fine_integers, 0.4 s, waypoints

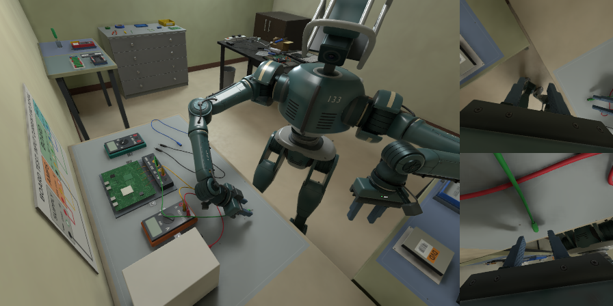R 433 -61 34, -53 47 -71, -66 -75 0, 46. L 386 261 202, 10 4 -99, 42 -91 1, 46. Base. Camera 881 98 709, -66 -36 -66, -53 84 6
43286,-6150,3370,-25042,9437,10304,4562,38608,26057,20192,-30465,-6759,-1625,4575,0,0,0

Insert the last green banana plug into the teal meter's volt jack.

43253,-6308,2502,-24912,9672,10352,2232,38610,26030,20194,-30465,-6759,-1623,4576,1,-1,0
